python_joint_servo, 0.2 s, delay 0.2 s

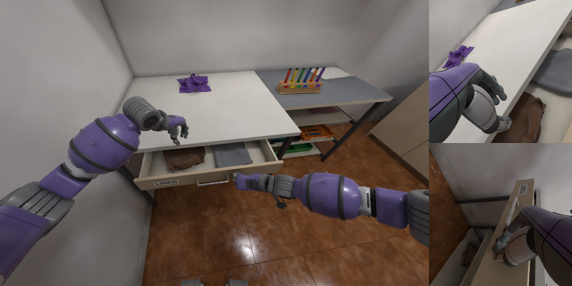R joints 70 50 -95 93 24 -1 -28, 469 -115 722, 68 10 -72, -15 99 0, 0, tips 15 42 124, 21 51 126, 4 49 125, -12 48 119. L joints 64 37 -41 104 40 -74 23, 552 137 904, 0 0 -100, -94 35 0, 29, tips 15 -25 125, 24 -69 125, 6 -69 125, -10 -40 66. Torso joints 445. Base. Head 0 49. Camera 157 0 1327, 66 0 -75, 0 -100 0
right.servo_j([1.221, 0.869, -1.661, 1.625, 0.427, -0.012, -0.489])
right.gripper.move(0.000)
right.move_thumb(0.015, 0.042, 0.124)
right.move_index(0.021, 0.051, 0.126)
right.move_middle(0.004, 0.049, 0.125)
right.move_ring(-0.012, 0.048, 0.119)
left.servo_j([1.110, 0.641, -0.714, 1.817, 0.690, -1.299, 0.403])
left.gripper.move(0.029)
left.move_thumb(0.015, -0.025, 0.125)
left.move_index(0.024, -0.069, 0.125)
left.move_middle(0.006, -0.069, 0.125)
left.move_ring(-0.010, -0.040, 0.066)
torso.move(0.445)
base.move(0.000, 0.000, 0.000)
head.move(0.002, 0.850)

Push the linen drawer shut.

right.servo_j([1.394, 0.710, -1.808, 1.362, 0.466, 0.116, -0.403])
right.move_thumb(0.015, 0.043, 0.123)
right.move_index(0.021, 0.048, 0.125)
right.move_ring(-0.013, 0.051, 0.121)
left.servo_j([1.110, 0.638, -0.715, 1.810, 0.691, -1.296, 0.399])
left.move_thumb(0.015, -0.024, 0.125)
left.move_middle(0.006, -0.069, 0.126)
